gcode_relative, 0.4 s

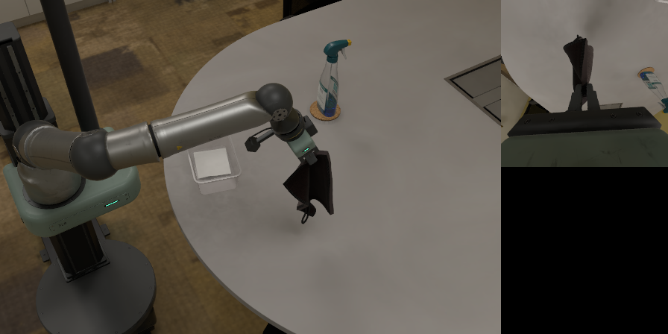R 464 520 324, 5 43 -90, -99 11 0, 8. Base. Camera 1173 -44 1305, -57 33 -75, 50 86 -1

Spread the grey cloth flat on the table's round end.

G91 G1 X0.0 Y0.0 Z0.0 A0.0 B0.0 C0.0 S8.4
